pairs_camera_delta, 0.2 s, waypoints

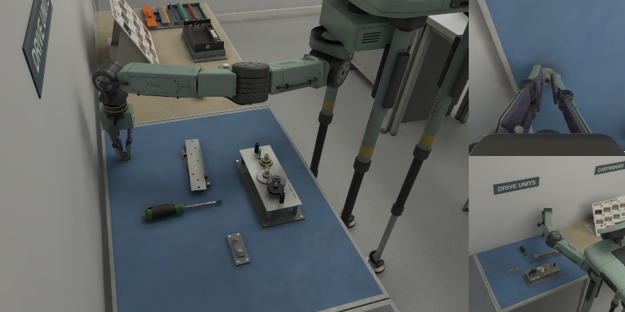R -326 -18 1203, -2 76 65, 99 -5 10, 13. Base. Camera 814, 2 -76 -66

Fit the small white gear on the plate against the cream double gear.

position x=+0 y=+0 z=+0 grip=-6 | base forward=+0 left=+0 turn_left=+0.0
